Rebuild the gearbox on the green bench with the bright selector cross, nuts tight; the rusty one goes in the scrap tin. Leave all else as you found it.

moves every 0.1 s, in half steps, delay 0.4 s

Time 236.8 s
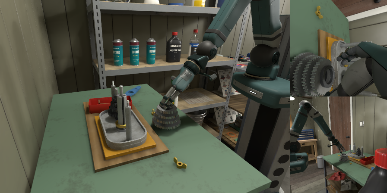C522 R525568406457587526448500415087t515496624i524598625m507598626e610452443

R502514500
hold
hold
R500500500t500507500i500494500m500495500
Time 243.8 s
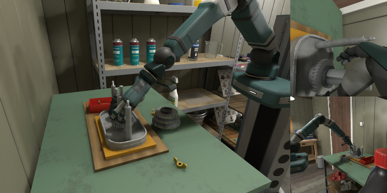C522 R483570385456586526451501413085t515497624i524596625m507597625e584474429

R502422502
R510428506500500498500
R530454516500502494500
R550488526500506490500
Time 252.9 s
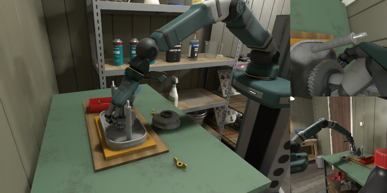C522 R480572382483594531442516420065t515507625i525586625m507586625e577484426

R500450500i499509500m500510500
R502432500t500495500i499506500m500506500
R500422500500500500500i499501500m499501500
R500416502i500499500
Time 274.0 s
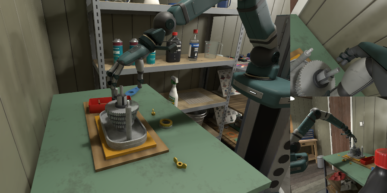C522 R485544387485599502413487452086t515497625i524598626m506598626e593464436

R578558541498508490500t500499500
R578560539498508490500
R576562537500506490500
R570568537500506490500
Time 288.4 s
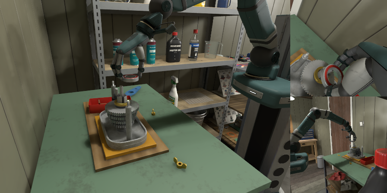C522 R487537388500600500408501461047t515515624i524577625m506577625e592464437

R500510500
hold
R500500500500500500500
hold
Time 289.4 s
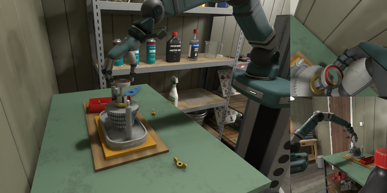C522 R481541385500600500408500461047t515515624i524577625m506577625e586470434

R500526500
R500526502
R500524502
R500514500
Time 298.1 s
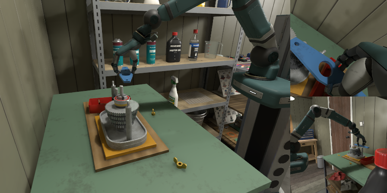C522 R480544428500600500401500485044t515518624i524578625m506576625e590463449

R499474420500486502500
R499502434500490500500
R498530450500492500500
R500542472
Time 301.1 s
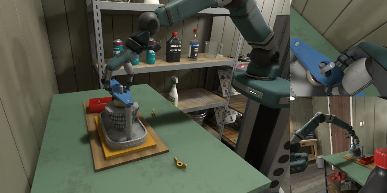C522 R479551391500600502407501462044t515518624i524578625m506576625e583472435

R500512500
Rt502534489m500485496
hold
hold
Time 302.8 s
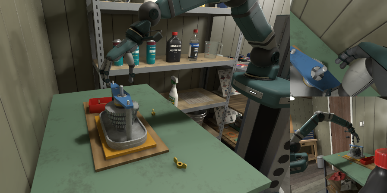C522 R479541392500600502407501463063t515508625i524587626m506585625e585470436

R555552568500510500500
R553552568500510498500
R551552566500510498500
R549552562500510500500
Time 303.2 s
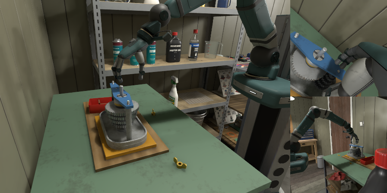C522 R489545403500600501405500468061t515509624i524585626m506584625e594461441

R548554558500510500500
R542560552500510500500
R534568544500508500500
R522576530500506498500
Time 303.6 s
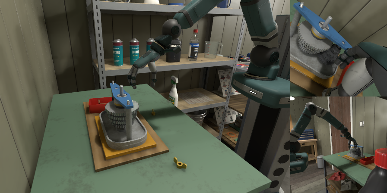C522 R501556418500600501403500475061t515509624i524585626m506584625e600457447

R512580518
R504566508
R500548502
R500526502
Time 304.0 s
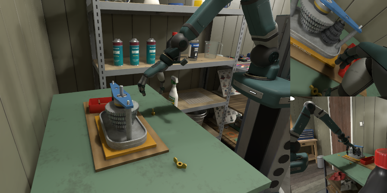C522 R510569429499600500402499482061t515509624i524585626m506584625e600456449

R500512500
hold
R500500500
hold
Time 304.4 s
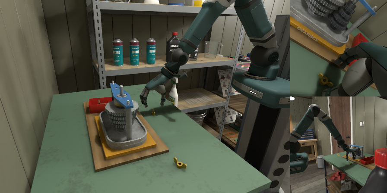C522 R511584431500600500401500483061t515509624i524585626m506584625e592461449

hold
R500520500t500512500i500489500m500488500
R500540500
R498542500t500511500i500488500m500488500
R500530500t500510500
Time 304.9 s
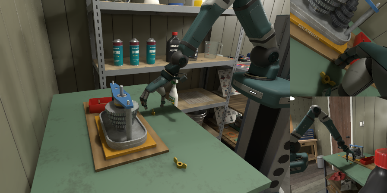C522 R511585431500600500401500483061t515509624i524585626m506584625e591462448

R500516500t500503500i500494500m500495500
R500506500t500503500i500495500m500496500
Rt500502499i500497499m500498499
Rt500510498i499495499m500496499
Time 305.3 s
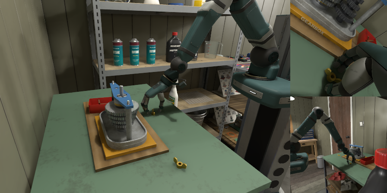C522 R511593431500600500401500483037t515520625i524573626m506572625e587466448

Rt501515496i499493498m500493498
Rt501513497
Rt499499502i500498501m500498501
Rt499492502i501503501m500503501
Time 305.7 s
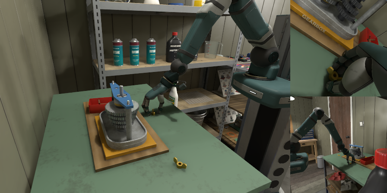C522 R511594431500600500401500483028t515525624i524567625m506568625e585467447

Rt500498500i500501500m500501500
Rt501508498i500496499m500495499
Rt500500501i500500501m500500501
Rt500501501i500497501m500497501
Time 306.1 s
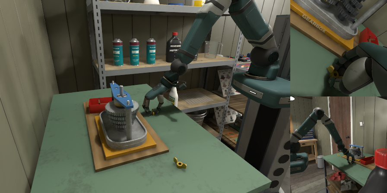C522 R511594431500600500401500483015t515533623i523563625m506563625e585467447

Rt500499500i500501500m500501500
Rt500508498i499496499m500496499
Rt501513497i499494498m500494498
Rt501512497i499493498
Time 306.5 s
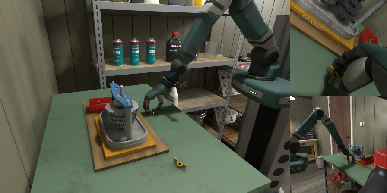C522 R511594431500600500401500483015t516533624i524563625m506562625e585467447

Rt501510497
Rt501510497i499493498m499494498
hold
R500488500
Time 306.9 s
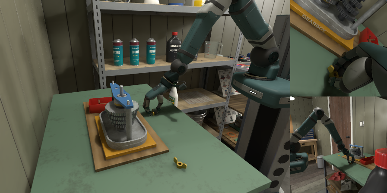C522 R511594431500600500401500483011t516535624i523562625m506560625e585467447

R500470500
R496448500
R490432498
R476428492
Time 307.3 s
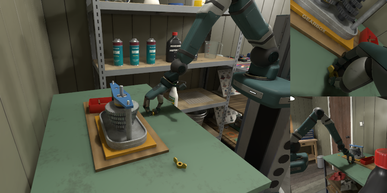C522 R511594431500600500401500483010t516535624i523562625m506559625e585467447

R462432486
R446434482500498500500
R434430477
R428428475500498500500
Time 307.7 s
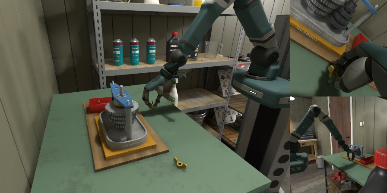C522 R509582430500600500401500483010t516535624i523562625m506559625e591462448

R428428475500498502500
R428426475500498502500
R426426475500498500500
R430432477500498500500
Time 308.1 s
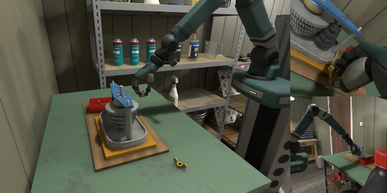C522 R497567426500600500402500482010t516535624i523562625m506559625e594460448

R436438479
R444450482
R452466482500498502500
R466494488t500511496m500496498
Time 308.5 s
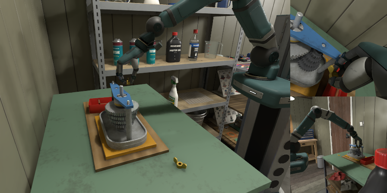C522 R481551421501600500402501480010t516535624i523562625m506559625e590464447

R486522496
R496528500
R500516500
R500506500
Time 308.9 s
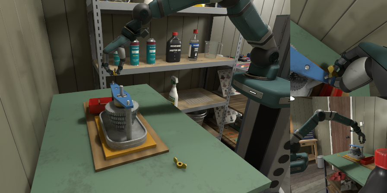C522 R470542417500600500402500479010t516535624i523562625m506559625e583470444

hold
hold
hold
R500502500
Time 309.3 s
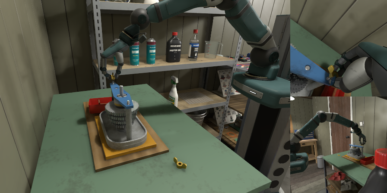C522 R469546416500600500402500479010t515535624i523562625m506559625e580472444

R500506502
R500510502
R500510500
R500510500
R500508500
R500506500
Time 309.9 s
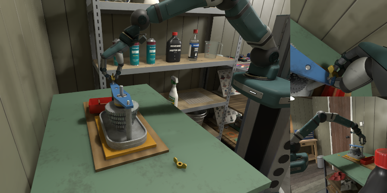C522 R469547416500600500402500479010t515535624i523562625m506559625e580472444

hold
hold
R500500500t500509497i499494498
Rt500504499i500497499m500498499
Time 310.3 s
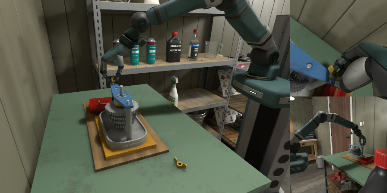C522 R469549416500600500402500479010t515535624i523562625m506559625e580473444

Rt500499500i500501500m500501500
Rt500498500i500503500m500503500
R496498500t500496500i500505500m500505500
R494498500t500487500i500513500m500515500
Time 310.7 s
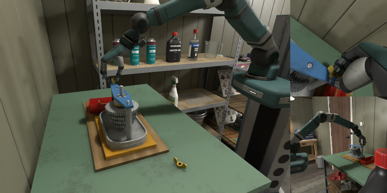C522 R469550416500600500402500479010t515535624i523561625m506559625e580473444

R492498498t500481500i500513500m500515500
R490498498t500485500
R490498498t500493500m501505500
R492500498t500499500
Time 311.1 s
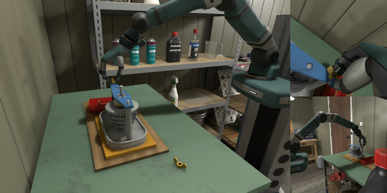C522 R468549416500600500402500479018t515531624i524565625m506563625e579473444

R496500488500498500500
R498500476
R490500470500496500500t500501500
R478500474
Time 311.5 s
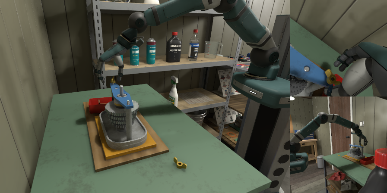C522 R466549416500600500402500479047t515515624i524577625m506577625e578475443

R466502486
R458500500500502500500
R462500522500504500500
R474502540500506502500t500504500
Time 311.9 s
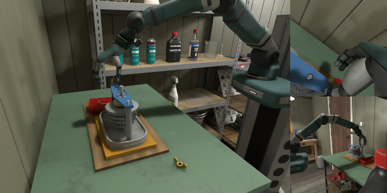C522 R465549411500600500403500477046t515516624i524577625m507577625e577477442

R496502548500506502500t496505500
R518502546500506500500t492504500
R536500526t493501500
R546500506t494498500
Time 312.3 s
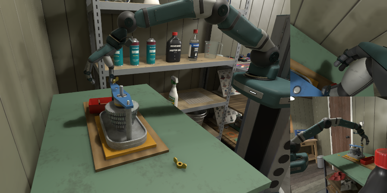C522 R457549412500600500402500479049t521513624i524577625m507577625e570486441

R542500482500496500500t496496500
R528500464500492500500t499495500
R506502454500492500500t501495500
R486502456500494500500t503495500
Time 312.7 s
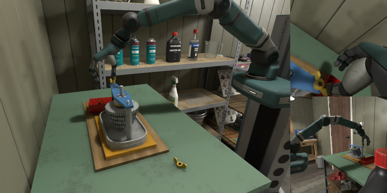C522 R461549420500600500402500482041t514521624i524577625m507577625e573481444

R466500472t504497501
R456500490t506500501
R458500514500504500500t505504501
R468500534500506500500t503508500
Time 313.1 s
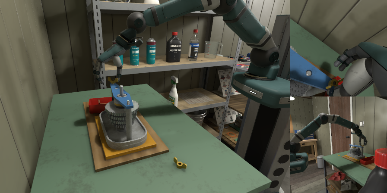C522 R465549412500600500403500478046t510516624i524577625m507577625e577476442

R490500544500506502500t499508500
R508502546500506502500t493508499
R512502534t491503499
Rt490498500
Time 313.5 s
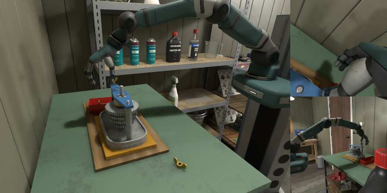C522 R458549411501600500402501478052t520510625i524577625m507577625e571485441

Rt491496500
R502500500t493495500
R504500500t495494500
R520500504
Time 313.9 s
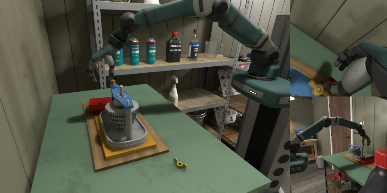C522 R458549419500600500402500482040t519522624i524577625m507577625e571483444

R536500504t499494500
R540498490500498500500t501494501
R532500472500494500500t503495501
R512502458500494500500t504496501
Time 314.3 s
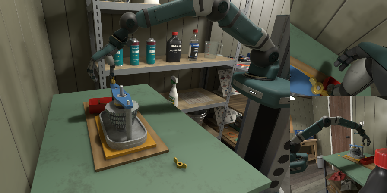C522 R459549419500600500402500482042t511520624i524577625m507577625e572483444

R494500454500494500500t505498500
R472500466500496500500t506499500
R458500482t506501500
R456500506500502500500t505504500
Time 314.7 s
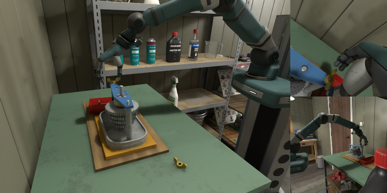C522 R466549416500600500402500479048t510514624i524577625m507577625e577476444

R464500528500506500500t503507500
R482500542500508502500t501508500
R502502550500508502500t496509500
R524502542t493506500
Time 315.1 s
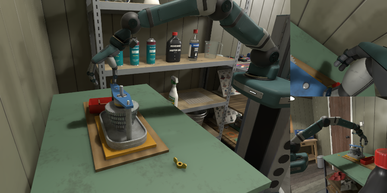C522 R460549410500600500403500477053t516509624i524577625m507577625e573482441

R540502526t491501500
R546502502500498500500t490495500
R542502476500494500500t492493500
R524502458500492500500t495492500
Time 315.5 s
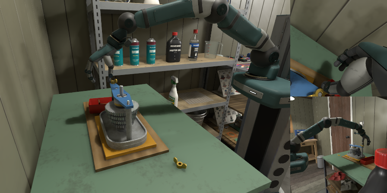C522 R457549418500600500402500482041t524521624i524577625m507577625e571485443

R502502454500492498500t499493500
R480502462t502495501
R462500474500498500500t504497501
R456500496t506501501
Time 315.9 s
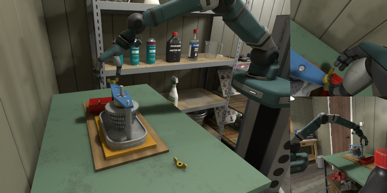C522 R465550417499600500402499480042t511520624i524577625m507577625e577476444

R458502520500504502500t505506500
R474502540498508500500t502509500
R492500550500508500500t497510500
R514500548500504502500t492508500
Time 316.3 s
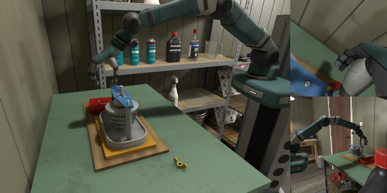C522 R461550410500600500403500476054t512508624i524577625m507577625e574481441

R534500536500502502500t490502499
R546502510t490498499
R546502482500496500500t492496500
R528500462500492500500t496495500
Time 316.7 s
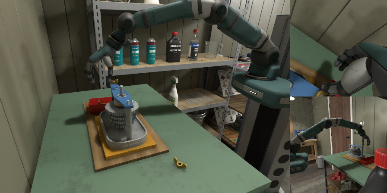C522 R457550417500600500402500481043t523519625i524577625m507577625e570486443

R508500456500492500500t499494501
R492502462500494498500t502495501
R482500474t505496501
R486500486500498500500t507499500
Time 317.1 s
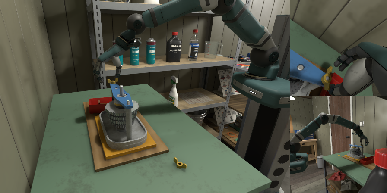C522 R465550417499600500402499480041t510521624i524577625m507577625e577476444

R494500496t507502500
Rt506504500
Rt505505500
R498500500t505506500
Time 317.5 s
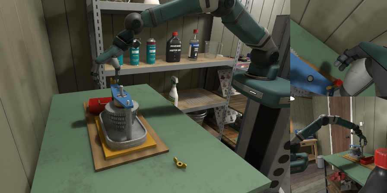C522 R464550411500600500403500477050t509512624i524577625m507577625e575479441

R494500500t504506500
R490498500t503506500
R488498500t501506500
R488500500
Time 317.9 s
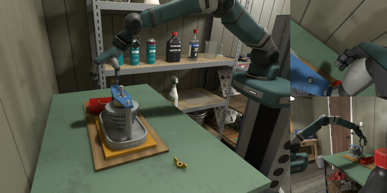C522 R463550410500600500403500476049t515513624i524577625m507577625e575480441

R488500502500502500500t500507499
R486500502t499508499
R486500504
R488500506t498507499
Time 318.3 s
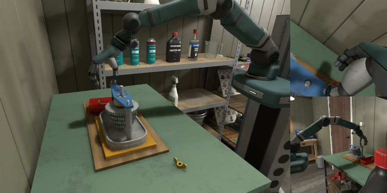C522 R462550410500600500403500476048t518514625i524577625m507577625e574481441

R490500508t497507499
R490500510500502502500
R490500512t495508499
R490500512500502500500t494509499
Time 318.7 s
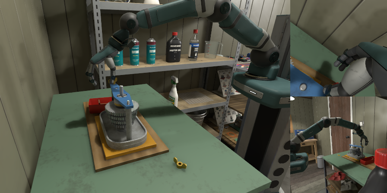C522 R459550410500600500403500477047t518515624i524577625m507577625e572484441

R490500514t492509499
R490500516500502500500t491510499
R492500516t488511499
R494502518
